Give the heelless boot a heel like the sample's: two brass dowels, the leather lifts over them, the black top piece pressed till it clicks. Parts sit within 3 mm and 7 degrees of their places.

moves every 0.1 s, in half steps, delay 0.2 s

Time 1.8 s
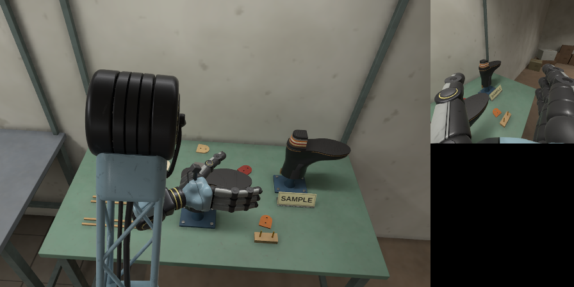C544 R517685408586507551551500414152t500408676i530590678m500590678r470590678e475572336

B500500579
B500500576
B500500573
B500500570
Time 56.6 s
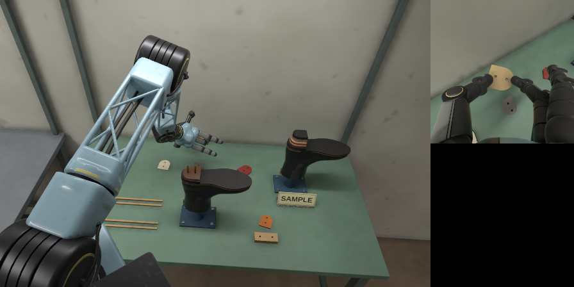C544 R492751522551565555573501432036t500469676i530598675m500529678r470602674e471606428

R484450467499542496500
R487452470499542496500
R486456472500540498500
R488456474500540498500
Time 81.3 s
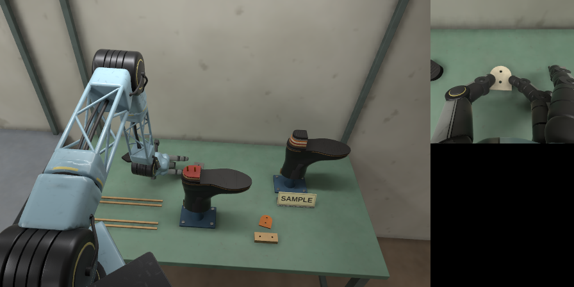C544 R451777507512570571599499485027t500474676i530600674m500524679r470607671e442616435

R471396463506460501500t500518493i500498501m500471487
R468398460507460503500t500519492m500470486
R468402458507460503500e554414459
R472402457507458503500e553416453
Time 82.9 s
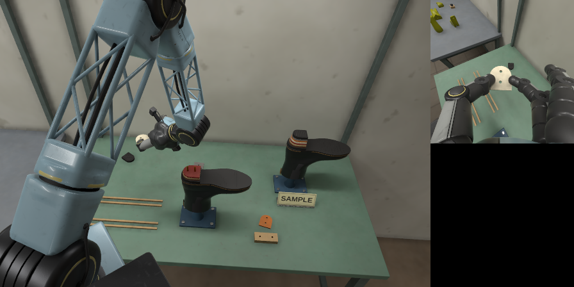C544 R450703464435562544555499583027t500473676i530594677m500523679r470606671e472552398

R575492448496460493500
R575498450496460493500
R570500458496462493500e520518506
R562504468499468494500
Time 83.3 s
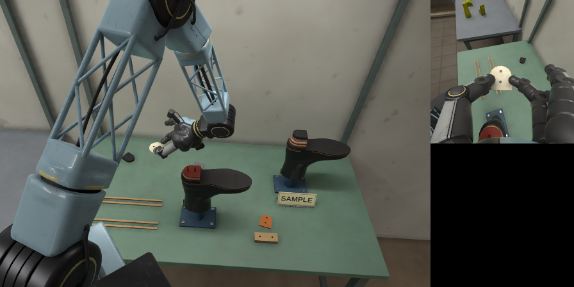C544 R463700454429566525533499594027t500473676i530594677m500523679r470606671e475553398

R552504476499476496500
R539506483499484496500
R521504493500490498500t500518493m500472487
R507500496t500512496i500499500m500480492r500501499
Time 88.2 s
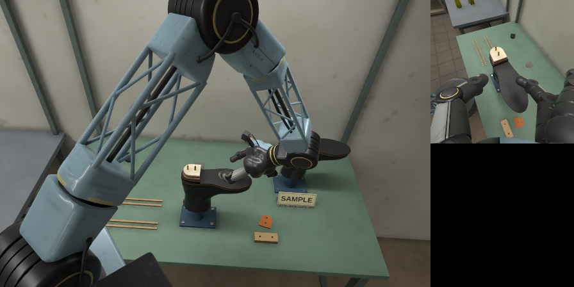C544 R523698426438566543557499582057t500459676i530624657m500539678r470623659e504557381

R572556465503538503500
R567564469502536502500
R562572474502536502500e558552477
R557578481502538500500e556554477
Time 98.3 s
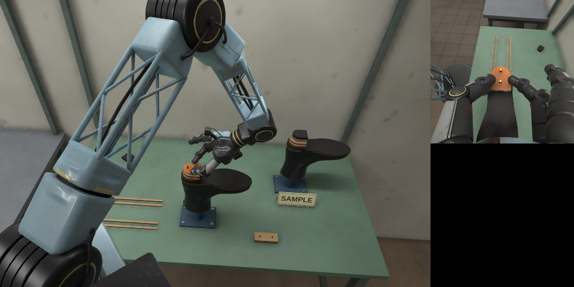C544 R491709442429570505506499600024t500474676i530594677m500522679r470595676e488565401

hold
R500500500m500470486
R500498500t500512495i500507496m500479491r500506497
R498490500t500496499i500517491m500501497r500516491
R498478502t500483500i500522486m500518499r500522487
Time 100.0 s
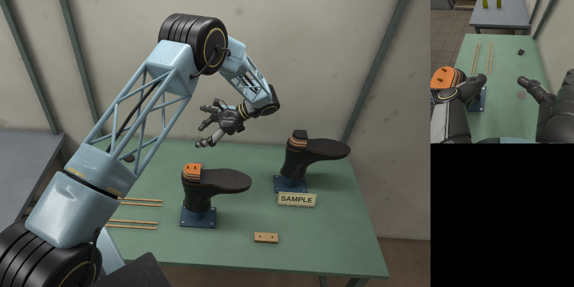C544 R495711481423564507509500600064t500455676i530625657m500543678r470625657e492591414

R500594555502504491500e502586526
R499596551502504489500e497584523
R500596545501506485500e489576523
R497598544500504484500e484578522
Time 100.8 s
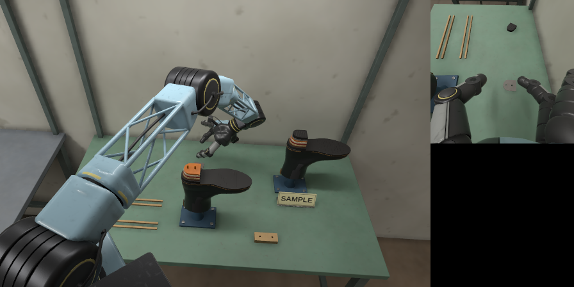C544 R495747502433573509513500599064t500455676i530625657m500543678r470625657e489623424

R498592527500504482500
R498578519498504484500
R500558510499502488500
R501540506
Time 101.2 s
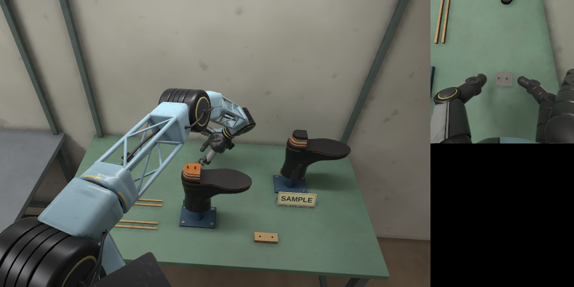C544 R495768509443582508515500599064t500455676i530625657m500543678r470625657e483641426

R500520502
hold
hold
R498500498
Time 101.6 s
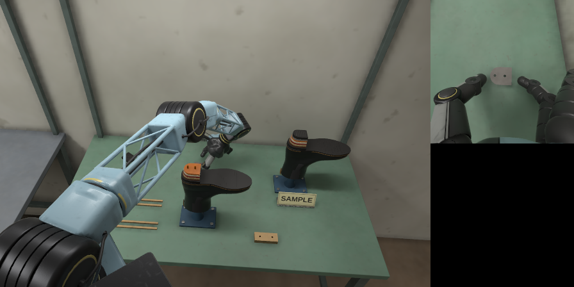C544 R495777510447584508515500599064t500455676i530625657m500543678r470625657e481650426

R498502500t500502500m500499500
R500510500t500505500m500495500
R500518500t500508500m500492500
R500522500t500511500m500489500e508524492
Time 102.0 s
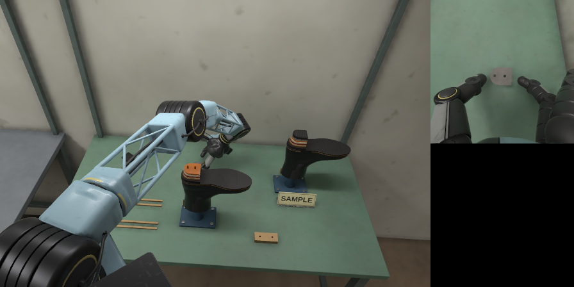C544 R495777510447584509516500599064t500455676i530625657m500543678r470625657e481649427

R500520500t500512500m500489500
R500512500t500512500m500489500
R500506500t500512500m500489500
Rt500502500m500497500
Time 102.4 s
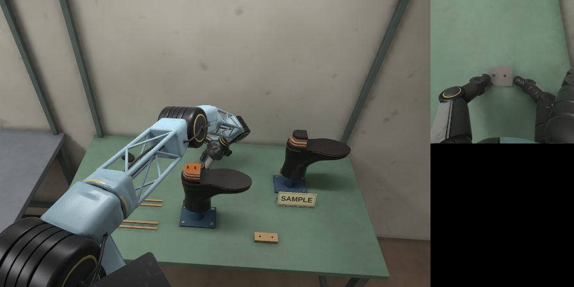C544 R495781510447584508515500599039t500468676i530625657m500530678r470625657e482655425

R502500500t500505498i500497502m500492497r500497502
Ri500496503m500492497r500496503
Rt500506498i500496504m500491497r500496504
Ri500493505m500490497r500493505
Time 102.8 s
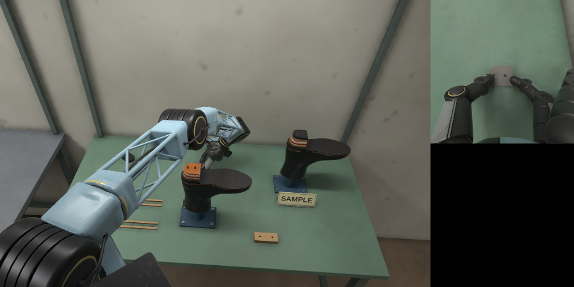C544 R495782511447584509515500599030t500472676i530622659m500526678r470622659e482655425

Rt500507498i500492506m500489497r500492506
Rt500508498m500488496
Ri500495504m500487496r500495504
Rt500509497i500495503m500486495r500495503
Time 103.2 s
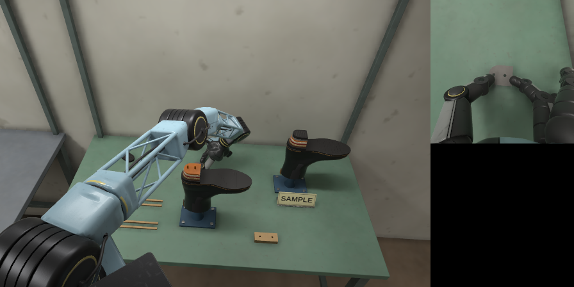C544 R495782511447585509515500599030t500472676i530616664m500525678r470616664e482655425

Rt500510497i500495503m500485495r500495503
R500498500t500511497i500496503m500483495r500496503
R500490500t500511496i500497502m500482494r500497502
R498478498500502500500
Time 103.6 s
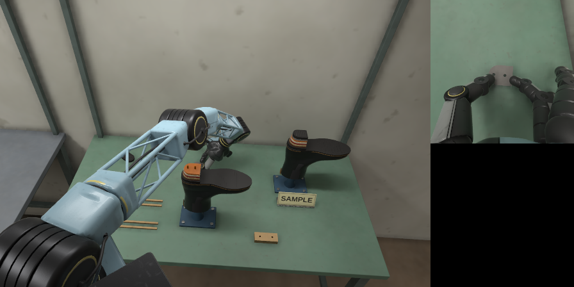C544 R495782511447585509515500599029t500473676i530609668m500525678r470609668e482655425

R497458497500510502500t500508498i500498501m500491497r500497501
R499438494501520506500t500507499i500498501m500495499r500498501
R500438490502522508500t500494504i500519486m500512506r500519486
R500466492501514504500t500493504i500518487
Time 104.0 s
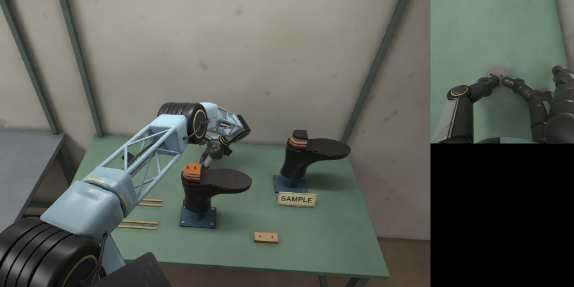C544 R495775510447584512521499598000t500484672i530606671m500507672r470605671e482642427

Rt500493503i500514489
Ri500505496
hold
R500498500
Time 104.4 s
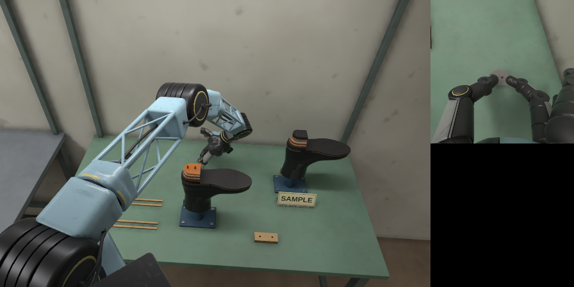C544 R495769509446583517529499596017t500479675i530623658m500519678r470624658e482635427

R500500500t500497500m500503500
R500504500t500494500m500506500
R498506498500498502500t500491500m500509500
R498508498501496504500t500489500m500511500
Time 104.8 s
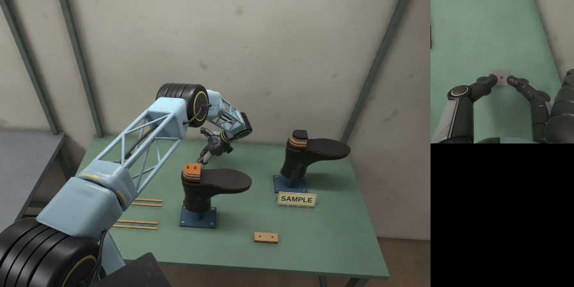C544 R495769509446583517529500596021t500477676i530625657m500521678r470624657e482636427

R498512498501494504500t500488500m500511500
R500516498501492504500t500488500m500511500
R497518497501492506500t500488500m500511500
R498518498503492505500t500492500
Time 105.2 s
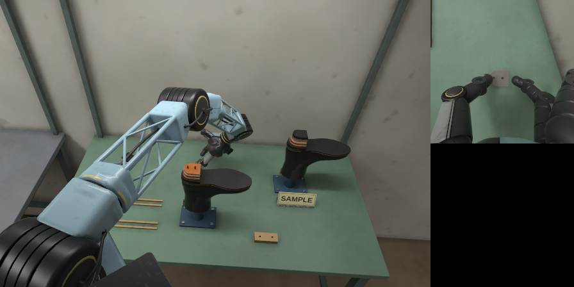C544 R495771509444581516526500596042t500467676i530625657m500532678r470624657e483639427

R498518498501492506500
R498516498501494504500
R497514497501496504500
R500508498501496504500
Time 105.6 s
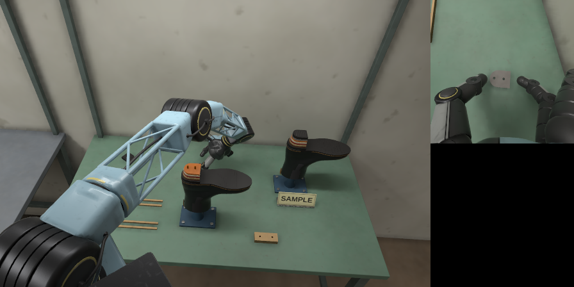C544 R494775509440579512520500598063t500456676i530625657m500542678r470624657e485650425

R500506498
hold
hold
hold
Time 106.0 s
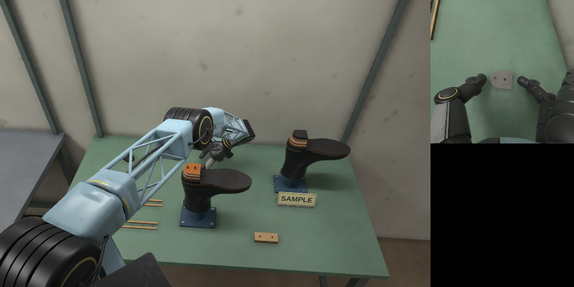C544 R494777508438578511517500599064t500455676i530625657m500543678r470624657e486653424

hold
R500510500t500502500m500498500
R500520502502498500500t500506500m500494500
R500524500t500509500m500491500
R500520502t500511500m500489500
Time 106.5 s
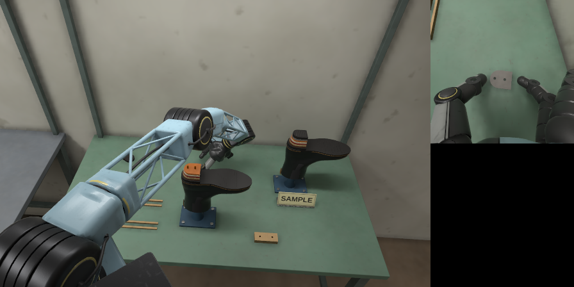C544 R494778508438578511517500599062t500456676i530625657m500542678r470624657e486656423

R500514500t500512500m500489500
Rt500512500m500488500
Rm500493500
Rt500505499i500499501m500492498r500498502
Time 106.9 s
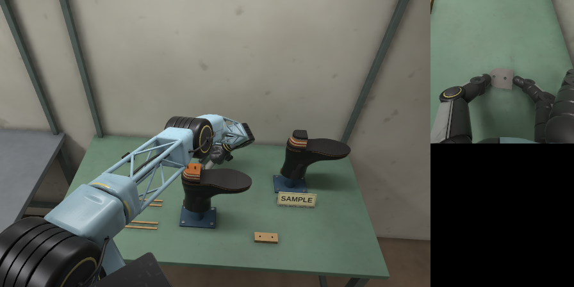C544 R494782508438578511516499599041t500467676i530625657m500531678r470624657e486661422

Rt500511496i500496504m500483494r500495505
Rt500517494i500492507m500474490r500493506
Ri500491507m500473489r500492506
Rt500517494i500492506r500492506
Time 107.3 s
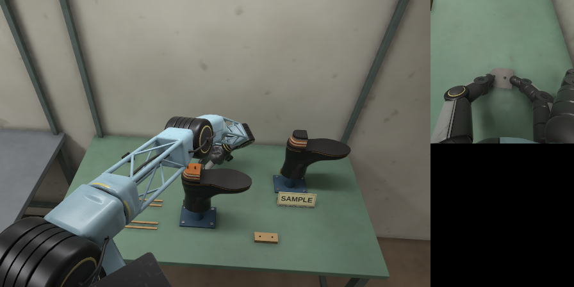C544 R494782509438578511517499599031t500472676i530623658m500526678r470623659e486660422

Rt500518493i500492506r500492506
Ri500492505m500472488r500492505
Rt500519493i500492505m500470488r500492505
Rr500492505
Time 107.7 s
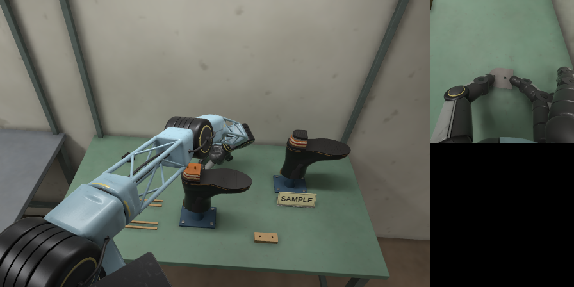C544 R494782509438578511517499599031t500472676i530613667m500526678r470615665e486660422

R500500498i500494503r500492505
R500490498i500494503m500470487r500492505
R500478498498502502500i500494503r500492505
R500458498498512502500i500495503r500492505
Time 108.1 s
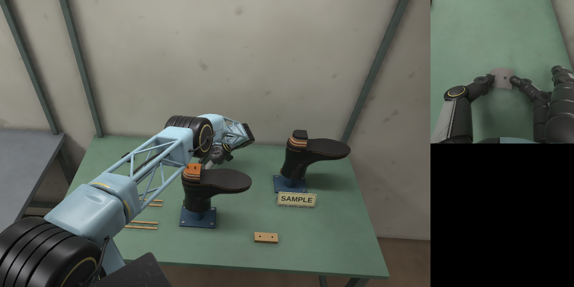C544 R494782509438578512517498599031t500472676i530603673m500526679r470609669e486659423

R501440496499522504500i500495502r500493504
R504422491499528506500
R508416482502530508500
R508410480502532508500e505368493
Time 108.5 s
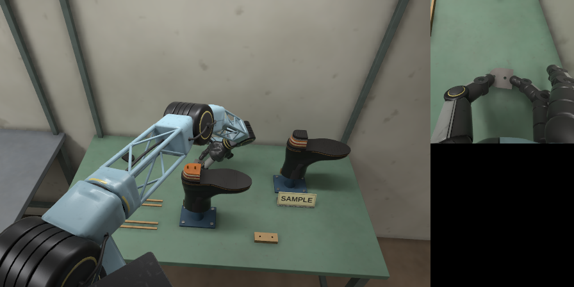C544 R494774509438577517525499597031t500472676i530597676m500526678r470600674e486646425

R505408474502534510500e505374487
R500408471504534509500e509376477
R497410468504534507500e511376469
R494410462504534507500
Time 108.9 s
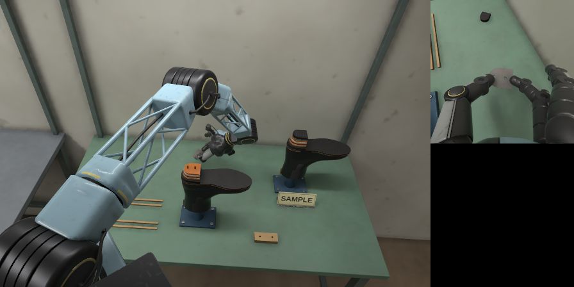C544 R496755505440573533548499588031t500472676i530595676m500526678r470598675e488618423

R488410458503534505500
R484410454501534504500
R483412451501536504500
R482414447500536502500e494388438
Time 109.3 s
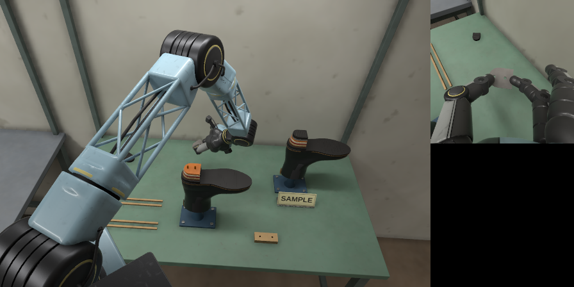C544 R494734496449568553571499570031t500472676i530595676m500526678r470598675e489585413

R481418445500534500500e491392434
R483420440498534500500
R479426435494534499500
R482436428491534498500
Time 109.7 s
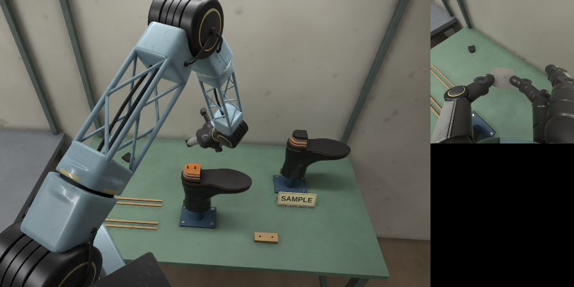C544 R492718486463568564586499551031t500472676i530595676m500526678r470598675e487567403

R487446423489534498500
R493460413487532499500
R496472409487530497500
R499486412487526497500
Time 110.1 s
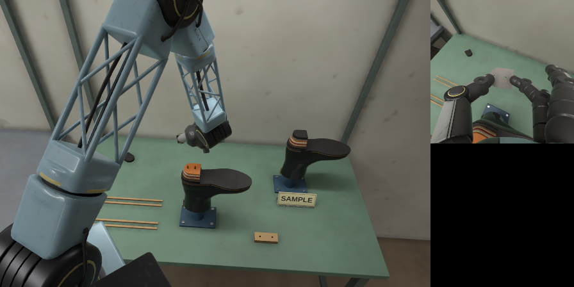C544 R489704471481571568596500527031t500472676i530595676m500526678r470598675e477547391

R499496424489522498500
R504504444494516499500
R502506463498510500500
R500504482
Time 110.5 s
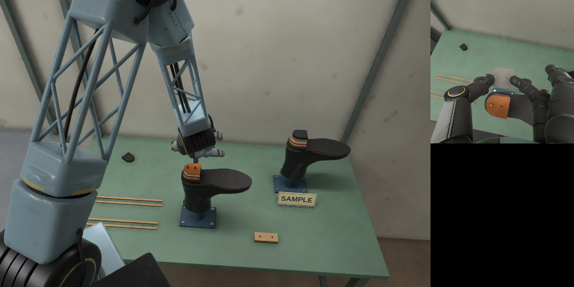C544 R489700452496577564600500507031t500472676i530595676m500526678r470598675e468537383

hold
R500500500498500500500
hold
hold
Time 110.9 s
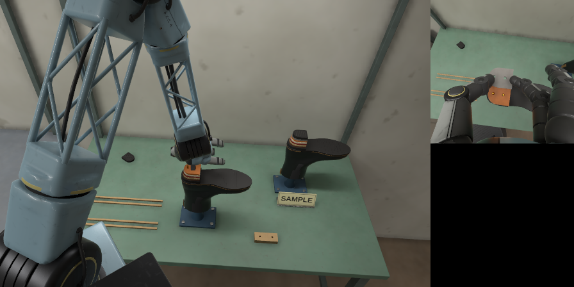C544 R489701447498578563600500502031t500472676i530595676m500526678r470598675e467536383

R500502480
R499504459500502500500
R500506453
R498508464
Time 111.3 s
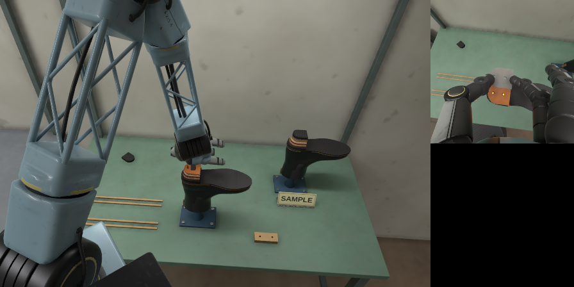C544 R489701445498578563600500502031t500472676i530595676m500526678r470598675e467536382

R499512478
R499512488
R499512494
R500514498
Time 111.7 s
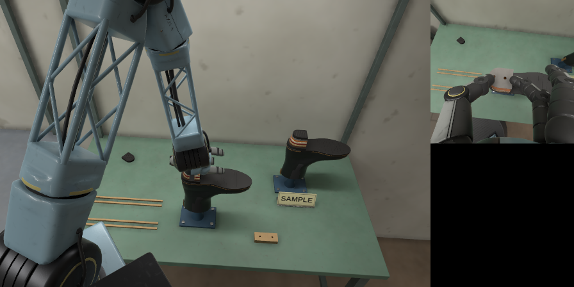C544 R489703438499578563600500501031t500472676i530595676m500526678r470598675e468536382

hold
hold
hold
hold
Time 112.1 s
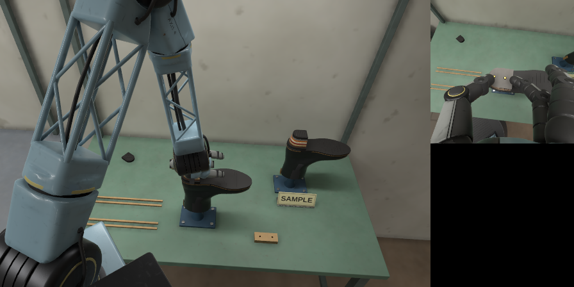C544 R489706437499578563600500501031t500472676i530595676m500526678r470598675e469538385

hold
R500508500e494508512
R500514500500498500500
R498514500
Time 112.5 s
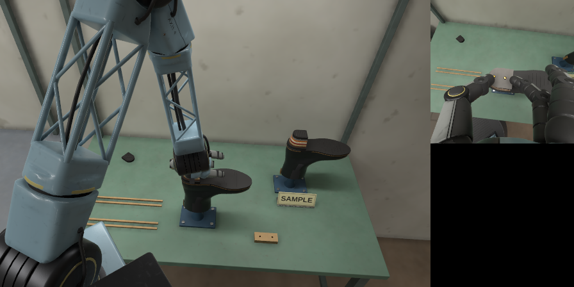C544 R489706437499578563600500501031t500472676i530595676m500526678r470598675e469539385

R500508500
hold
hold
Rm500471488r500499500
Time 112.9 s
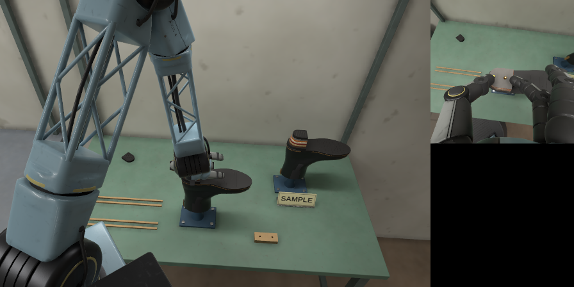C544 R489708437498578563600500502031t500472676i530595676m500526678r470598675e469540387

R502500500t500512495i500507497m500480492r500506496
R500492500t500499498i500520489m500497497r500516490
R498482502500498500500t500490500i500522486m500509500r500520487
R489466515502494500500t500489500i500520486m500512500r500519487
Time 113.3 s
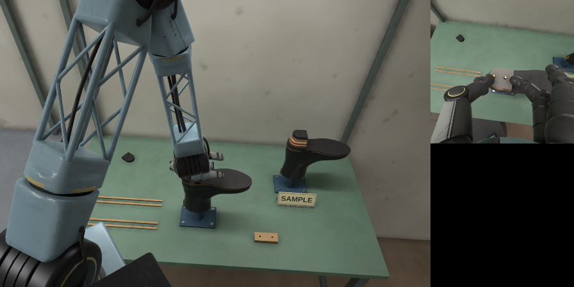C544 R489707437498578563600500502031t500472676i530597675m500526678r470598675e469540387

R476460532506488501500i500513490m500512501r500514490
R459474556508480500500t500496500m500505500
R446494578511474502500
R440512587513472503500
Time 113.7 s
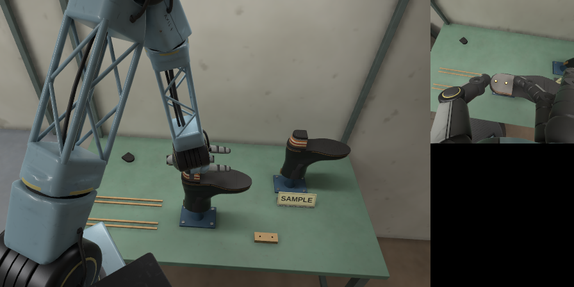C544 R485701442495576565600500508051t500462676i530624658m500536678r470624658e467536382

R439522585513472503500
R438530581511472504500
R438536580509472502500r500502498
R435544576507474503500e497558560
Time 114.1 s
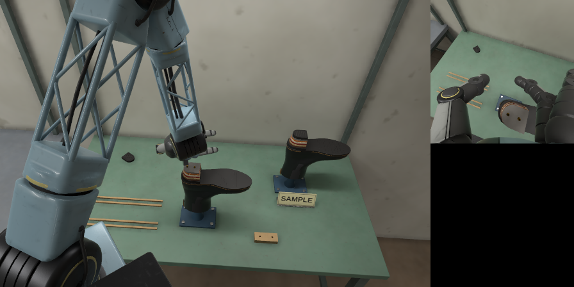C544 R474703458482571568597500526052t500461676i530625657m500537678r470623658e468541389

R436550572505478503500
R435556568502480502500
R437560565502480500500
R440564561502482500500
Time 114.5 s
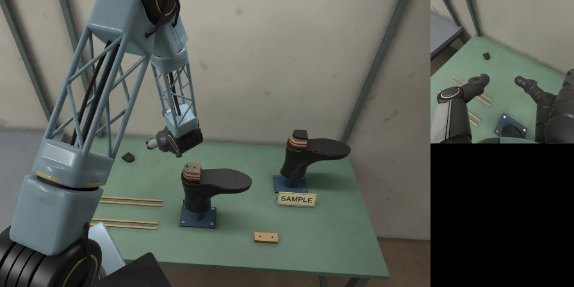C544 R460711474468568566590500544052t500461676i530625657m500537678r470623659e468553401

R439566559500484500500
R440570554498486498500
R439570555500486498500
R440572554500486498500
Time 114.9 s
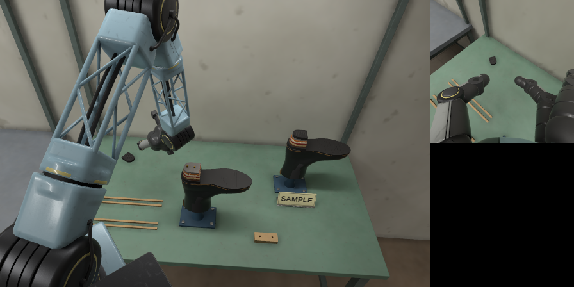C544 R447725487459567561583500556052t500461676i530625657m500537678r470623659e466568413

R442572554500488498500
R442572554500488498500e471580543
R442574554500488498500e470582540
R442574554500486500500e471588537
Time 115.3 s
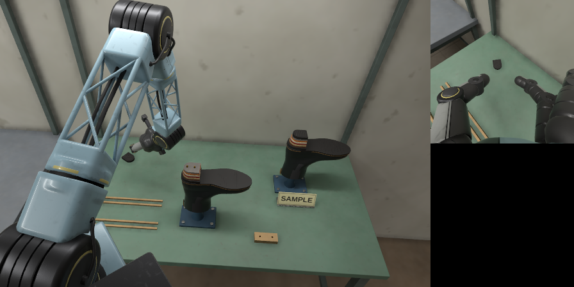C544 R432742500453569555576500565052t500461676i530625657m500537678r470623659e460588425

R446576551500486500500
R448578551500488498500
R449578548500488498500
R456572541502490500500
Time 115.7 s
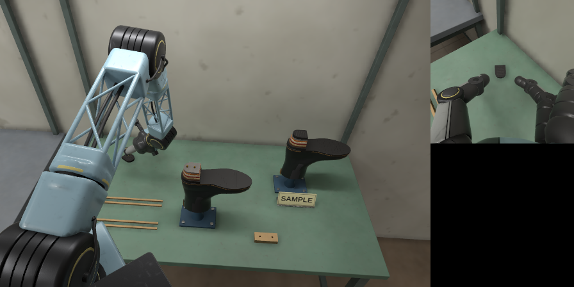C544 R420758512447569549568500573052t500461676i530625657m500537678r470623659e454607432

R468564532502492500500
R482550518502494500500
R492534510
R498518502500500500500
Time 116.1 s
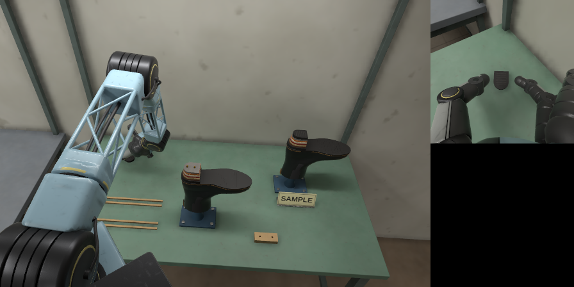C544 R412772519444569545563500578052t500461676i530625657m500537678r470623659e450621435

R500504502
hold
hold
R500510500t500503500m500497500r500502498
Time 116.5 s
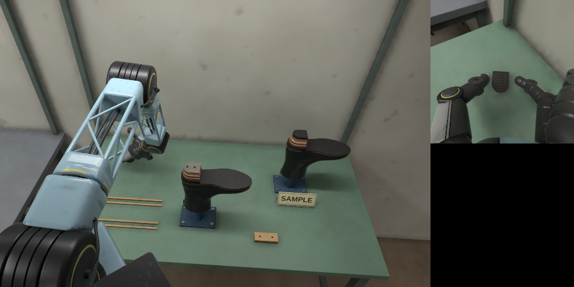C544 R411776521443569545562500579052t500461676i530625657m500537678r470623659e448626436

R500518500t500506500m500493500
R500524500t500509500m500490500
R500520502t500511500m500489500
R500512500t500511500m500489500
